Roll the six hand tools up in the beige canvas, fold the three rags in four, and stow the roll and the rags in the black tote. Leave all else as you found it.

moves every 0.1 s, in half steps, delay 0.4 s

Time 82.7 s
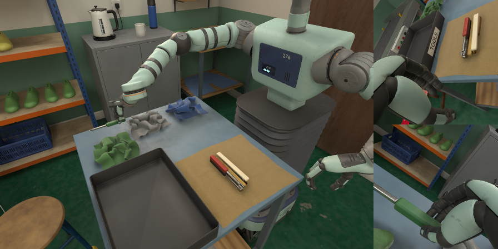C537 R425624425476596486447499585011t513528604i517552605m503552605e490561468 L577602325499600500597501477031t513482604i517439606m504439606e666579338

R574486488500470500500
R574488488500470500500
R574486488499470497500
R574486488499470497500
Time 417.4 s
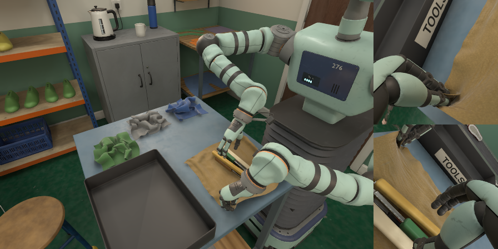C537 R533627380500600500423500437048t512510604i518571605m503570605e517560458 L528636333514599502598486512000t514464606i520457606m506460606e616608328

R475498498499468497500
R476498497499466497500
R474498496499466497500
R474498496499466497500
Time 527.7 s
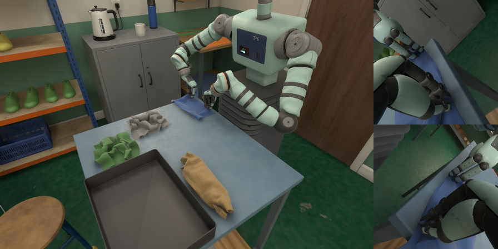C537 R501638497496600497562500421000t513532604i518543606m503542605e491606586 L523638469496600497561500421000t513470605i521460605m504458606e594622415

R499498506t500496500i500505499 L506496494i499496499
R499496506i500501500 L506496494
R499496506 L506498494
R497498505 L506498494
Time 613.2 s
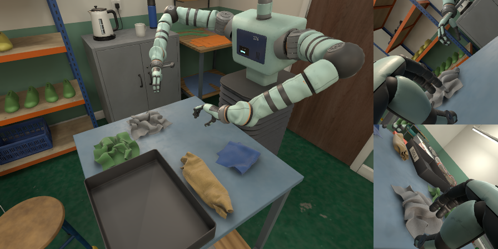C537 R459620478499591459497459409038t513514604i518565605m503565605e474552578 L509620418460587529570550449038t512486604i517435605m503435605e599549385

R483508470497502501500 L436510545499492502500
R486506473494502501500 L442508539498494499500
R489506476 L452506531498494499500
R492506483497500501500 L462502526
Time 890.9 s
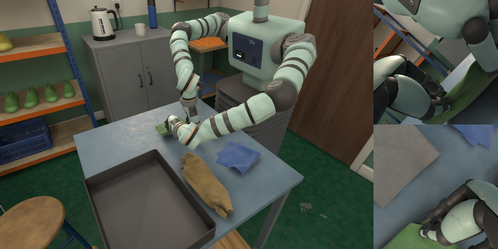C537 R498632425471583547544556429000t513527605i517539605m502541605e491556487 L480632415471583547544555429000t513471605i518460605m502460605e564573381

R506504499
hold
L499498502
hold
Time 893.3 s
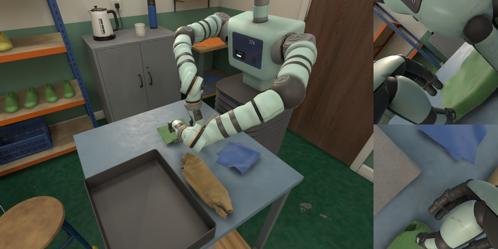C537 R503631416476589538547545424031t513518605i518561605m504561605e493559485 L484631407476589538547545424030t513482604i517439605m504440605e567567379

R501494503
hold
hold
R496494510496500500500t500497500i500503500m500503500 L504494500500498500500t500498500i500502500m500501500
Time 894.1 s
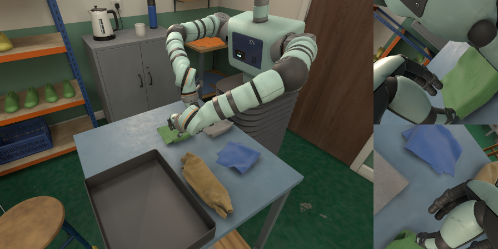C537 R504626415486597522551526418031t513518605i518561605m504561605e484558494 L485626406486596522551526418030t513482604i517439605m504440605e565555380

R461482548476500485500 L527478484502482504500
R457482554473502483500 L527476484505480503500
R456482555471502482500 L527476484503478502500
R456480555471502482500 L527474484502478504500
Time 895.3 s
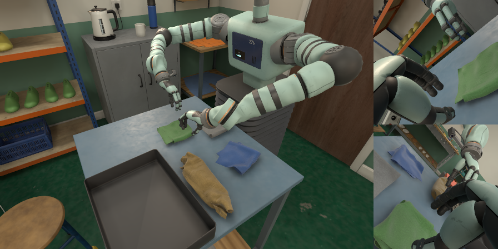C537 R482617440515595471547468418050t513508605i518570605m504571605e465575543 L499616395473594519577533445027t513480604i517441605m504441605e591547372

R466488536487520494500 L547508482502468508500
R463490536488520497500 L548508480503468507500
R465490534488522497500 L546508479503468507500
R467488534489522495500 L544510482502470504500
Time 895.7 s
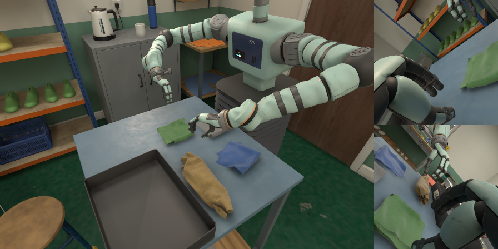C537 R473615448516589458534455418050t513508605i518570605m504571605e467579557 L508616391464592514585539465027t513480604i517441605m504441605e606548371

R469488535490524496500 L540512485501472498500
R471490536494528499500 L530518490502476489500
R474488534496530500500 L520522494502480482500
R477486530497530501500 L515526498501482475500
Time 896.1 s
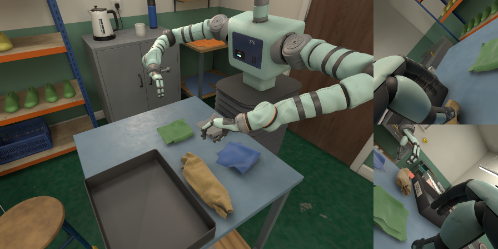C537 R465613456511584447519446418050t513508605i518570605m504571605e470581568 L518618386457590506589544488027t513480604i517441605m504441605e622556373

R479486530500530500500 L515528498503484472500
R481484531500530500500 L514526500503486472500
R478484531500530500500 L513524498502486473500
R480488528500528500500 L512520500503488476500
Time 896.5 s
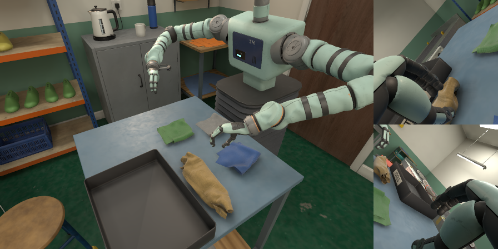C537 R458611463500581442501442419050t513508605i518570605m504571605e472577577 L524623383463593499593537505027t513481604i517441605m504441605e627557374

R484492523500522500500 L508516503503492480500
R489494517502514501500 L506510501501494487500
R495496511502510501500 L504506500501494491500
R499496506
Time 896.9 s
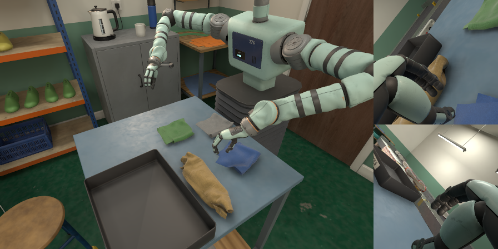C537 R453608469487581442483441421050t513508605i518570605m504571605e472554578 L528629382483599498597517517027t513481604i517441605m504441605e622555373

L502498501
hold
hold
L501506503500500496500
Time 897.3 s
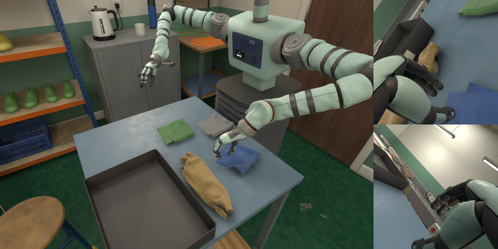C537 R450607473480581445473441424050t513508605i518570605m504571605e473549578 L529633382494600499597506523027t513481604i517441605m504441605e619555372

L501514503500500493500
L500518500501500491500
L502520501504500490500
L502518501504500490500
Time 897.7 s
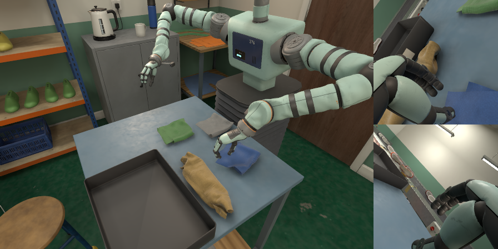C537 R450607473479581445472441424050t513508605i518570605m504571605e473549578 L530633382495600499597505523027t513481604i517441605m504441605e618556372

L501514503501500491500
hold
hold
hold
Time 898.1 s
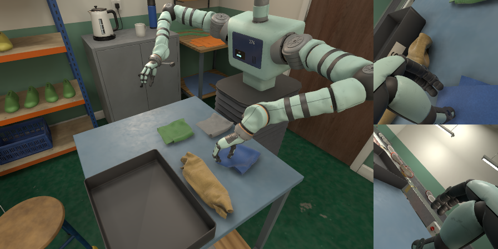C537 R449607473479581445472441424050t513508605i518570605m504571605e473549578 L530638382502600501597497523027t513481604i517441605m504441605e615558371

Lt500498500i500502500m500503500
Lt500496500i500504500m500505500
Li500504500m500505500
Lt500495500i500504500m500505500
L502502501t500495500i500504500m500505500
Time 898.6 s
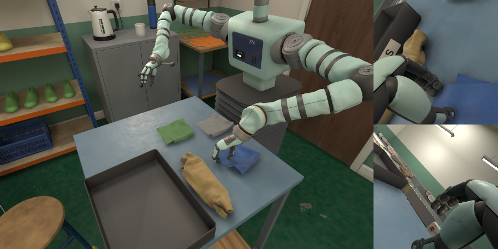C537 R450607473479581445472441424050t513508605i518570605m504571605e473549578 L530639382506600501597494523027t513481604i517441605m504441605e613559371

Lt500495500i500505500m500505500
Lt500494500i500505500m500505500
Lt500494500i500505500m500505500
Lt500498500i500505500m500505500
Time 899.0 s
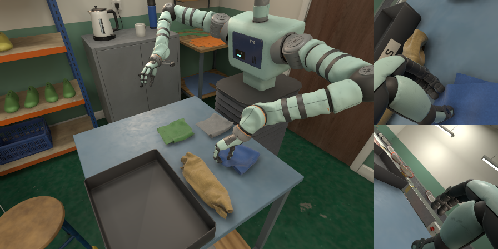C537 R450607473479581445472441424050t513508605i518570605m504571605e473549578 L530639382506600501597494523018t512478605i517446605m504448605e613559371

Li500505500m500506500
Li500505500m500506500
Li500506499m500506499
Li500506499m500505499
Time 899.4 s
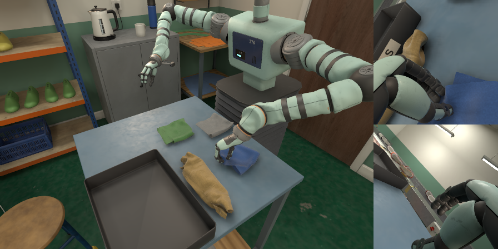C537 R450607473479581445472441424050t513508605i518570605m504571605e473549578 L530639382506600501597494523011t512476605i517451605m504453606e613559371

Lt501498499i500505499
Lt501494499i501500500m500500499
Lt501486497i500504499m500502499
Lt502479494i499508496m500504498
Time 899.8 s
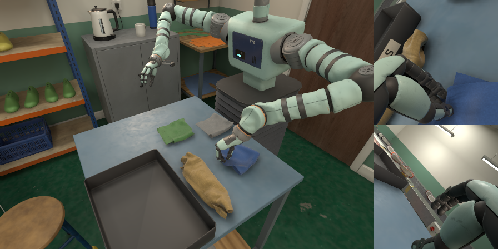C537 R450607473480581445472441424050t513508605i518570605m504571605e473549578 L530639382506600501597494523005t512476605i517458605m504460605e613559371

Lt503477491i498511494m501506497
L502500501i499510495
Lt503484493
Li498510495
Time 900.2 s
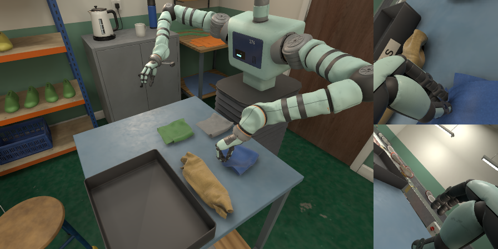C537 R450607473479581445472441424050t513508605i518570605m504571605e473549578 L530639382506600501597494523000t512470604i518461604m503463604e613559371

L503500502
Li499512495
L505500503i498511495
Lt503485494i497512494m501505498
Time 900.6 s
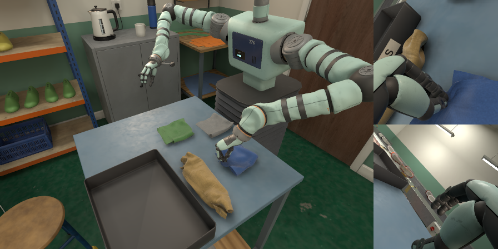C537 R449607473480581445472441424050t513508605i518570605m504571605e473549578 L530639382506600501597494523000t511465603i516461604m504464604e613559371

hold
L504498500
hold
L504500500t503484493
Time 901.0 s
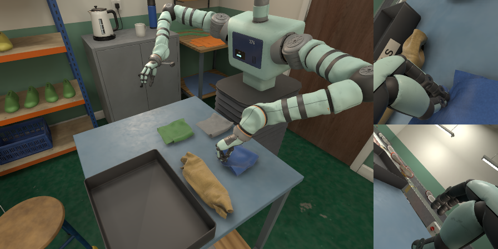C537 R450607473479581445472441424050t513508605i518570605m504571605e473549578 L530639382505600501597494523000t512464602i518462604m503464604e614559371

hold
L503500502
L505500503m501504497
hold
L504498500
hold
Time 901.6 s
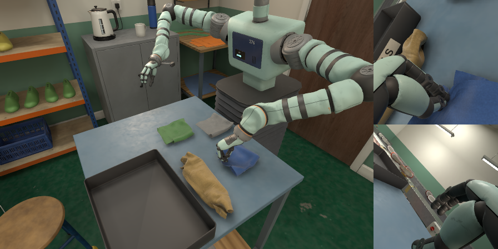C537 R450607473479581445472441424050t513508605i518570605m504571605e473549578 L530639382505600501597494523000t511464603i518462604m503465604e614559371

L502498501
L502496501
hold
hold
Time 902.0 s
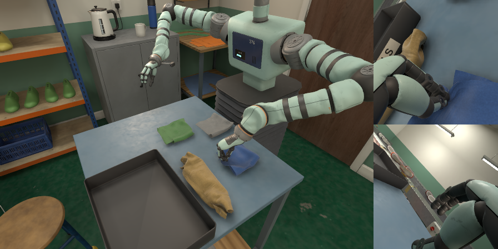C537 R450607473479581445472441424050t513508605i518570605m504571605e473549578 L531639383506600501597494523000t512464603i519461604m505464604e614558371

hold
L505492503500502504500
L507484507499504506500
L509480508499504509500
L509478508499506509500
L509478508499506509500
L509480508497504508500
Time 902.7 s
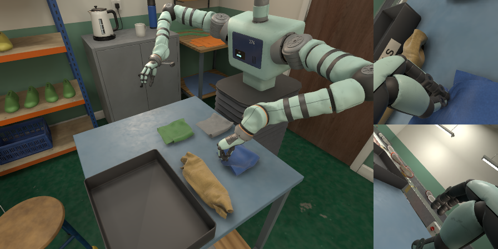C537 R449607473480581445472441424050t513508605i518570605m504571605e473549578 L532638383504600501597496522000t512464603i519461604m505464604e616557371

L509482508497504508500
L509484505499504506500
Li498510495m499501497
hold
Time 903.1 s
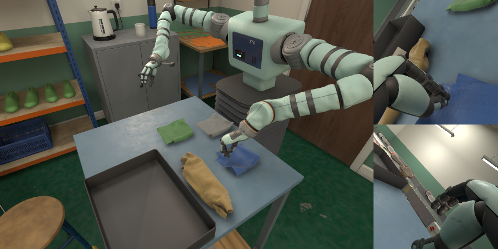C537 R450607473479581445472441424050t513508605i518570605m504571605e473549578 L533634384498600500598502519000t512464603i519461604m505464604e620555372

L502496501
Lt502493497i501508497m499500500
L502498501499500502500t501502500i502502499m499498501
Lt501503500m499497501e506516499
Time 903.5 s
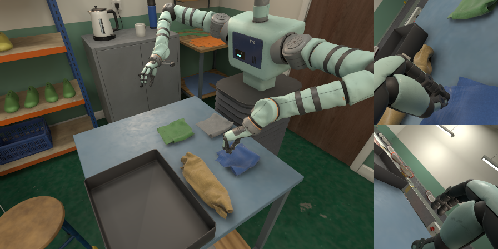C537 R450607473479581445472441424050t513508605i518570605m504571605e473549578 L534632385494600499598506516000t512463603i517460605m505462604e622553373

Li500501500m499497501e510526499
Re499502497 Le513532501
Le515538502
Lm500501500e517542503
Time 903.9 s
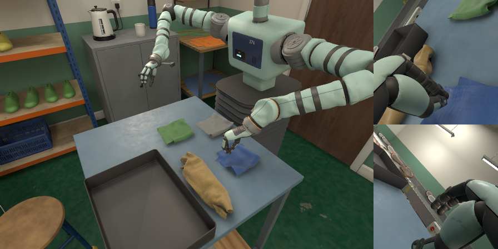C537 R450607473480581445472441424050t513508605i518570605m504571605e473549578 L534632385493600499598507516000t512464603i518459605m504461604e623553373

L502498501e514544504
Le517550506
Lt501499500e518560509
Le518568513
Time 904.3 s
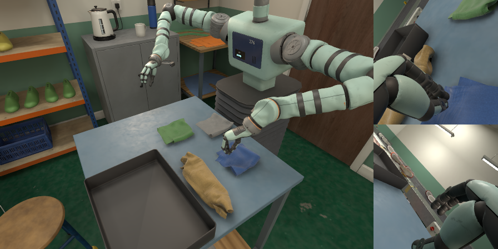C537 R449607473479581445472441424050t513508605i518570605m504571605e473549579 L534632385493600499598507516000t511467603i518460605m503458605e626559374

Lt501500500i500499500m501500500e512566515
L501494498501504503500t501507501i501491502m500493501e510540511
L499494497500508504500t501517501i502481503m499484501e505510503
L498492496500514507500t501521501i501473502m500476501
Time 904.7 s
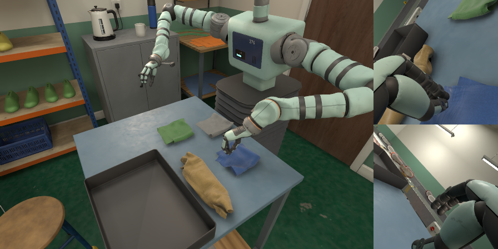C537 R450607473480581445472441424050t513508605i518570605m504571605e473549578 L534632385494600499598507516000t511467603i518460605m503459605e630570375

L499490497501518510500i500478500m501482500
L499488494500522512500t500508500m501489499
L499488494500528512500i499495498
L498486492502530513500
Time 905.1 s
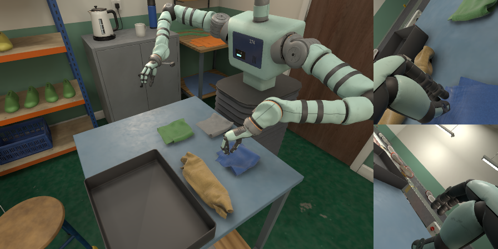C537 R450607473479581445472441424050t513508605i518570605m504571605e473549578 L534631385492600499599508513008t512474604i518454606m503452606e633578377

L496486491500528514500t501499500i499500499
L496488491500528512500
L498490492497530508500
L497494493496530502500
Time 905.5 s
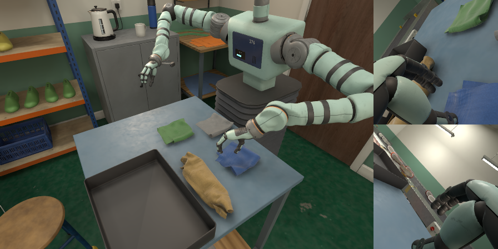C537 R450607473479581445472441424050t513508605i518570605m504571605e473549578 L533630383484599502599516496043t512489604i518433606m503434605e634573377

L496500495496530495500
L496504495494530491500
L498506496491530488500
L498508496491528485500
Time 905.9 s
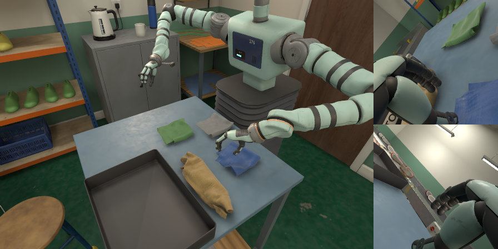C537 R450607473479581445472441424050t513508605i518570605m504571605e473549578 L532627381477597506594524475042t513488604i517433605m503433605e634574377

L498506496492528486500
L498506496491528488500
L498506496493524489500
L498504499495520490500
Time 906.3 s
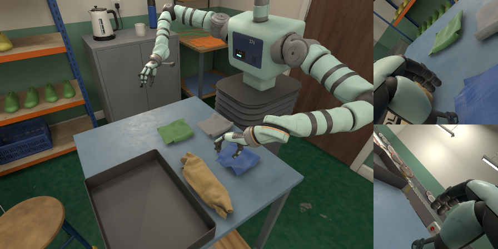C537 R450607473479581445472441424050t513508605i518570605m504571605e473549578 L531629380484599507587517453042t513488604i517433605m503433605e628579376

L498502499494516491500
L500500500494512494500
L500500500498508496500
hold
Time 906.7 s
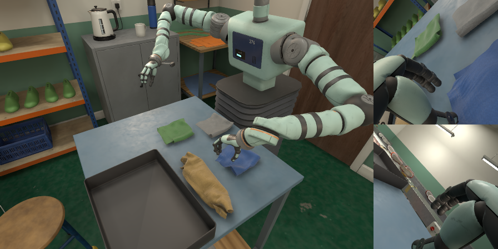C537 R450607473479581445472441424050t513508605i518570605m504571605e473549578 L530631378495600503576506435042t513488604i517433605m503433605e620581374

hold
L502504501499502502500
L503514499499506502500
L501520498500510500500
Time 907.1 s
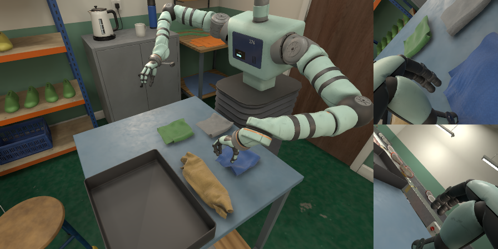C537 R450607473479581445472441424050t513508605i518570605m504571605e473549579 L530632378500600500569500428042t513488604i517433605m503433605e615581373

L501522498500510500500
L501520498500510500500
L501516498500508500500
L503508499
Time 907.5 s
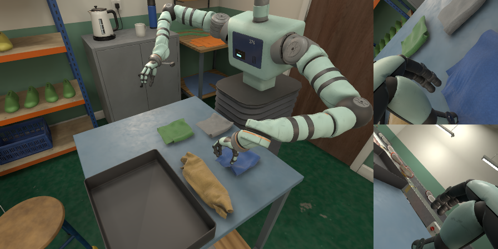C537 R450607473479581445472441424050t513508605i518570605m504571605e473549579 L530634378500600500568500426042t513488604i517433605m503433605e615583374

hold
hold
hold
Lt500495500i500505500m500505500
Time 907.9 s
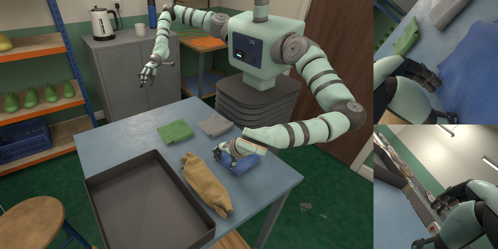C537 R450607473479581445472441424050t513508605i518570605m504571605e473549579 L530639377500600500562500421042t513488604i517433605m503433605e612586374

hold
Li500505500m500505500
Lt500496500i500505500m500505500
Lt500496500i500505500m500505500
Li500506500m500505500
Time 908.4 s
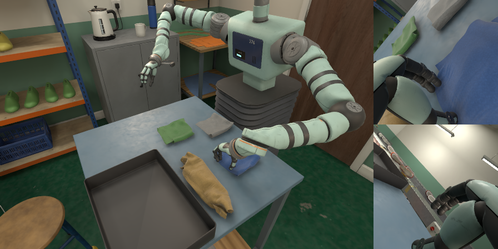C537 R450607473479581445472441424050t513508605i518570605m504571605e473549579 L530639377500600500562500421040t513487604i517434605m503434605e612586374

Lt500496500i500506500m500505500
Lt500496500i501506500m500505500
Lt500496500i501506500m500505500
Lt500495500i500506500m500505500
